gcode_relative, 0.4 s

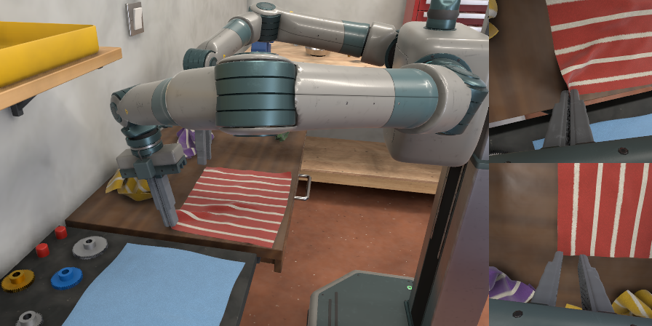R 607 66 853, 0 0 -100, 9 100 0, 24. L 599 345 836, -21 0 -98, -98 0 21, 2. Base. Camera 298 1019 1333, 18 -88 -45, -98 -20 1

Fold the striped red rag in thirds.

T1 G91 G1 X-38.0 Y7.3 Z13.1 A0.4 B-0.2 C-14.0 S23.7
T2 G91 G1 X0.0 Y0.0 Z0.0 A0.0 B0.0 C0.0 S0.0
